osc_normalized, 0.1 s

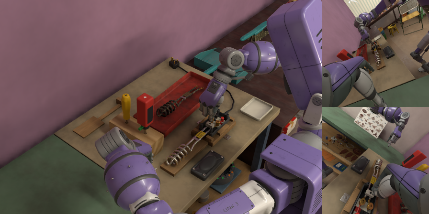R 467 -61 931, 0 0 -100, -1 100 0, 0, tips 12 42 124, 17 50 125, 6 45 65, -10 43 57. L 435 324 984, 1 0 -100, -23 97 0, 66, tips 15 8 124, 16 -102 125, 6 -43 74, -10 -40 66. Base. Camera -154 909 1926, 51 -57 -64, -74 -68 2

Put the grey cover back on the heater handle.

[-0.019, 0.014, 0.034, 0.000, 0.000, -0.075, 1.00, 0.000, 0.000, 0.000, 0.000, 0.000, 0.000, 0.000, 0.001, -0.006, 0.000, 0.000, 0.000, 0.000, 0.000, 0.000, 0.000, 0.000, 0.000, -0.37, 0.000, 0.000, 0.000, 0.000, 0.000, 0.000, 0.000, 0.000, 0.000, 0.000, 0.000, 0.000, 0.000, 0.000, 0.000]
